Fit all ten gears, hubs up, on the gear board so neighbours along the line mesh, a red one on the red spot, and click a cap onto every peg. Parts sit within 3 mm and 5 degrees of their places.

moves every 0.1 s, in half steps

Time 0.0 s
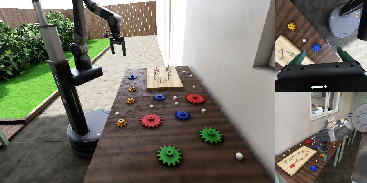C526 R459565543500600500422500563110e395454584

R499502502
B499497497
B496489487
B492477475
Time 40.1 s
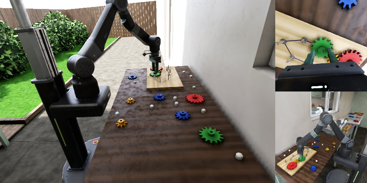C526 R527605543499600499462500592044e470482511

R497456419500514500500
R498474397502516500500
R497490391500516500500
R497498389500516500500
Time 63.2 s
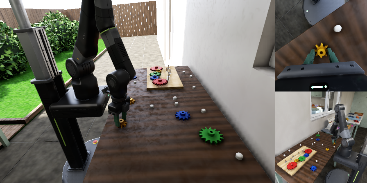C526 R471615400493600505550500586038e466469423

hold
R500502502500500500473
hold
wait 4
R500478502
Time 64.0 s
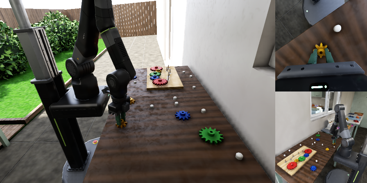C526 R471614400493600505550500586026e466469423

R503452506500496500500
R518430531500488500500
R536422559500482500500
R555436586500478500500
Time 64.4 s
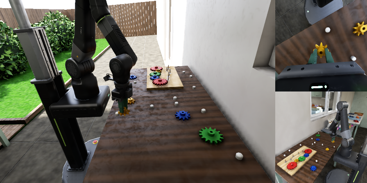C526 R476599409492600503542500591026e456460436

R565462600500478500500
R570484607502478500500
R572494609502478500500
R572500609502478500500
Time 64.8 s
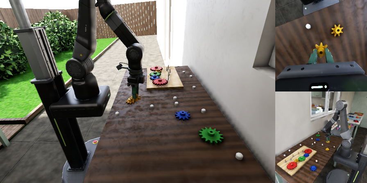C526 R492595431491600501526501597026e455458451

R572502611502478498500
R572504611502478498500
R572504609502480500500
R572504609502480500500
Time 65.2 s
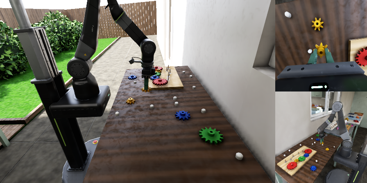C526 R507595454491600500511501599026e461460463

R572504609502478498500
R572504609502478498500
R572504609502478500500
R572504609502478500500
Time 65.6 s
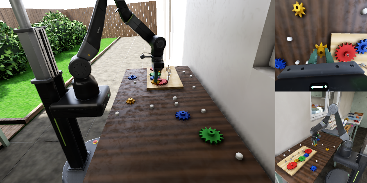C526 R523595478491600499494500600026e469465475

R572504607502478498500
R572502607502478498500
R572502607500478500500
R572504607500480500500
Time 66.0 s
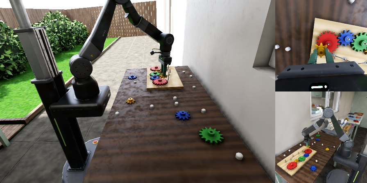C526 R539595501491600498478500598026e476474487

R567508602502480498500
R548512575502484498500
R528516544502490500500
R512512518
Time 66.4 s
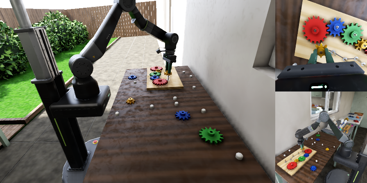C526 R548597515491600498468499595026e483483496

R504506503500498498500
hold
R498500498500500500500
R498500498
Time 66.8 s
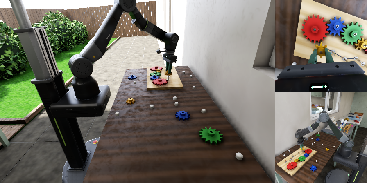C526 R548598516491600498468500595026e483483497

hold
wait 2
R497500495
hold
hold
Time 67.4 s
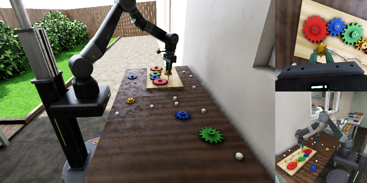C526 R548598515491600498468500595026e483483496

R498500498
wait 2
R498508498
R496516497
R498526500
R498530500
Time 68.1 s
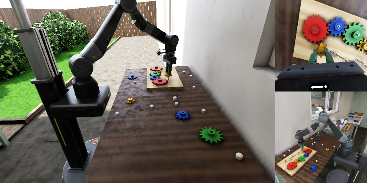C526 R548601515491600497468500595026e484485497

R498532498
R498530498
R498526498
R498520498
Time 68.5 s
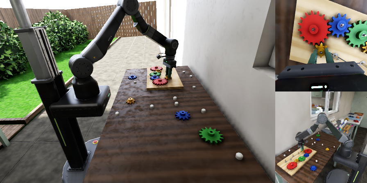C526 R548607515491600497468500595026e487488498

R498512498
R498506500
hold
R498502498
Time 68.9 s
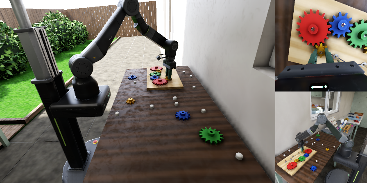C526 R548609515491600498468499595026e487489499

R498502498
hold
R498502498502500500518
hold
hold
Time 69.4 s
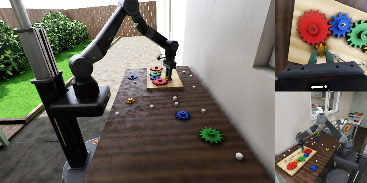C526 R548609515491600499468499595026e487488498

hold
hold
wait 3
R499478496
R500454486500502498500
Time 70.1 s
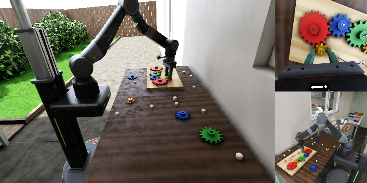C526 R548606515491600498468499595044e487488498

R505448446500508498500
R511456403500512498500
R519474375500514498500
R518492369500516498500
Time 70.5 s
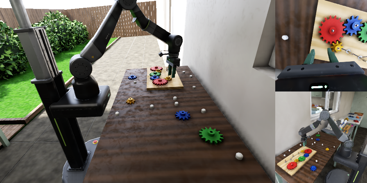C526 R551598494493600500477499597044e485481487

R518500369500516498500
R518500369498514498500
R518500369498514498500
R518502369498514498500
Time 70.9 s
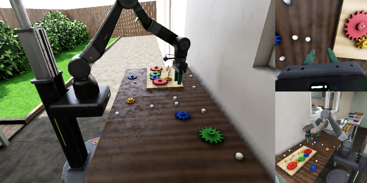C526 R555598466494600500488499599044e488480472

R518502369498514498500
R518502369498514498500
R518502369501514496500
R518500369501514496500
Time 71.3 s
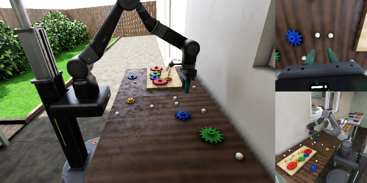C526 R559598437496600501498499600044e492482457

R518500369498516498500
R518502369498516498500
R518502369498514498500
R518500371498514498500
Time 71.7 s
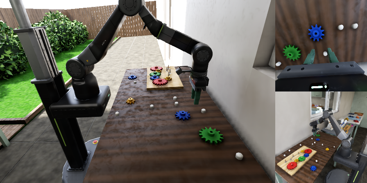C526 R564598409497600501509499600044e495487442

R520502371498514498500
R518508371498514498500
R517520373498514498500
R516530381498514498500
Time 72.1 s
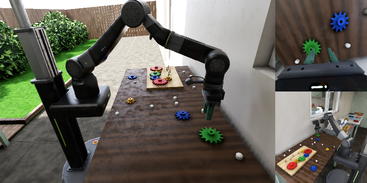C526 R568601381499600501520499598044e499498427

R511536419498512498500
R506534458
R502520488498502498500
R498508498
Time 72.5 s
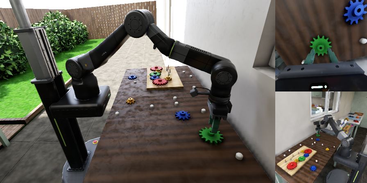C526 R569606372500600501524500597044e502507420

hold
hold
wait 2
R499500506
R499500508
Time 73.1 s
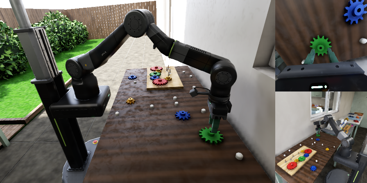C526 R569606373500600500524500597044e502506420

hold
hold
hold
R496526499
R492548497
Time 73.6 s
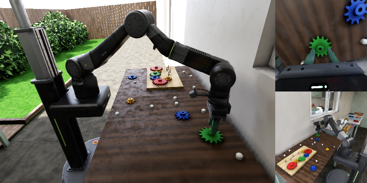C526 R569610373500600500524500597044e502507420

R492546499
R496526501
hold
R500502502
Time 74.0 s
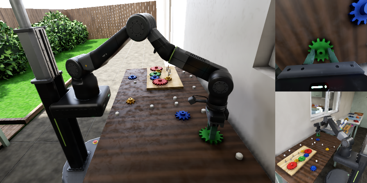C526 R568615372500600500524500597044e503510419

R500500502500500500460
R500500502500500500460
R498500502498500500460
hold
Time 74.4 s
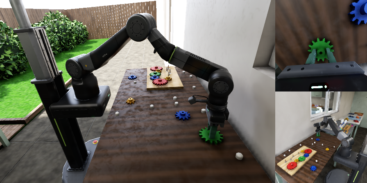C526 R568615372500600500524500597027e503510419

R498500502500500500465
hold
hold
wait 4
R500476502
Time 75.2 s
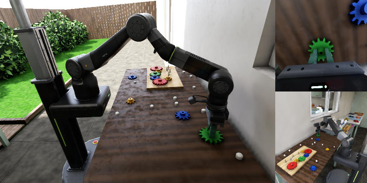C526 R568615372500600500524500597026e503510419

R499450508500498500500
R495428534500494498500
R489424563500492500500
R488436587500490500500
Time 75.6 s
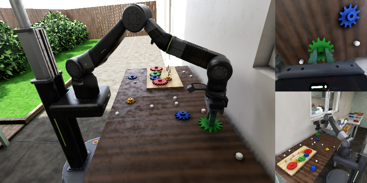C526 R568601379500600500521500598026e499500424

R488460603500490500500
R487480611500490502500
R486488615500490502500
R486496615500488500500
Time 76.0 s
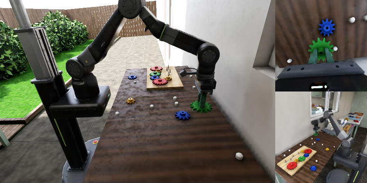C526 R565595402499600500513501599026e495489437

R486498615502488500500
R486500615502490500500
R486500615500490500500
R486500615500490500500
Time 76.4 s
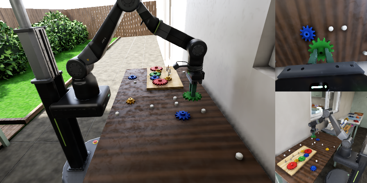C526 R563595427500600500505500600026e492483450

R485500613502490500500
R487500613502490500500
R487502613500490500500
R486502615500490500500
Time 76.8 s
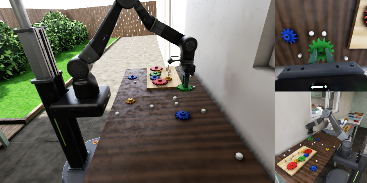C526 R561595448500600500498500600026e489480463

R487500613502490500500
R487500613502490500500
R485500613500488500500
R485500613500488500500
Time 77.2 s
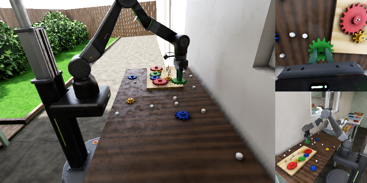C526 R558595473499600500491500600026e486479476

R487500613502490500500
R487502613502490500500
R487502611500490500500
R487500611500490498500
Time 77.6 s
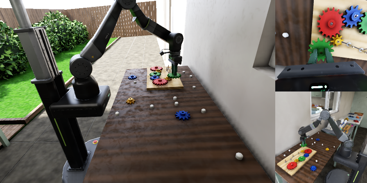C526 R555595501499600499482501598026e484480488

R487500613502490500500
R487502613502490500500
R487504607502490500500
R489510579500492500500
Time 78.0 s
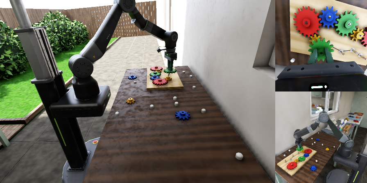C526 R553595522499600500475500597026e482484500

R491516549500494500500
R495512522
hold
R498498498502500498500
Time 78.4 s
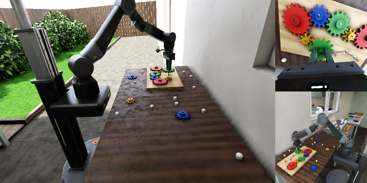C526 R552598532499600499472500596026e482487504

hold
hold
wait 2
R499502496
R499502494
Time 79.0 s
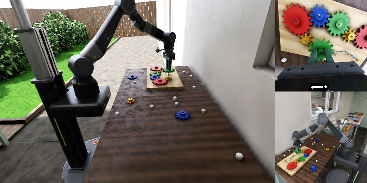C526 R552598532500600500472500596026e482486504

hold
hold
hold
R498506498
R498516498
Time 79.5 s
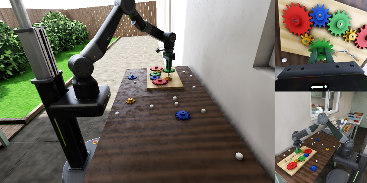C526 R552598531500600500472500596026e482487504

R498526498
R498530498
R498530498
R498530498
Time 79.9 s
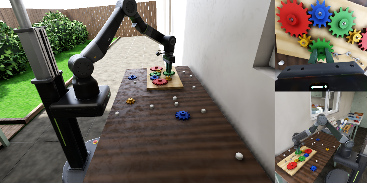C526 R552604531500600500472500596026e484489505

R498524500
R498520500500500500500
R498512498
R498506498
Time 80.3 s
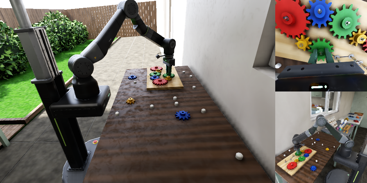C526 R552609531499600500472500596026e486492506

R498502498
hold
hold
R498502498500500500518
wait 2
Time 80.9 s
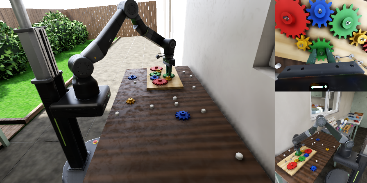C526 R552609531499600500472500596042e486492506

hold
hold
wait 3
R498476498
R498454488500502500500
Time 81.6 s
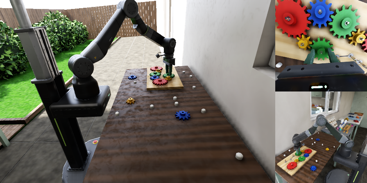C526 R552606531499600500472500596044e485491506

R496448453500506500500
R497460419500510500500
R498476397500512500500
R497490389500512500500
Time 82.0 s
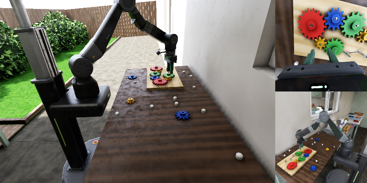C526 R552598513499600500479500598044e483483496

R495498386500512500500
R495500388500512500500
R495502388500510500500
R495500386498512500500
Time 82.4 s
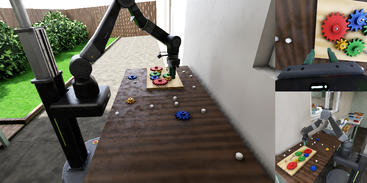C526 R551598489499600501487499599044e483478484

R497500387498512500500
R497500389500512500500
R495500388500512500500
R495500388498510500500
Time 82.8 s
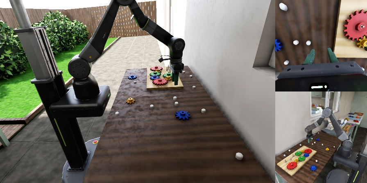C526 R551598468499600501496499600044e484476472

R497502389498510500500
R497502389500512500500
R497502389500512500500
R495502388498512500500
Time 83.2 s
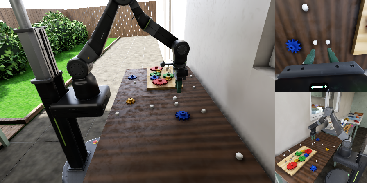C526 R550598441499600501505499600044e486476459

R495506388498512500500
R497508391498512500500
R497518393500512500500
R496526398500510500500
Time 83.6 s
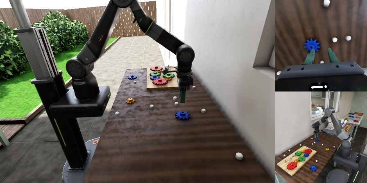C526 R549601418499600501514499599044e488479447

R498534427498508498500
R497534461498506498500
R498522488
hold
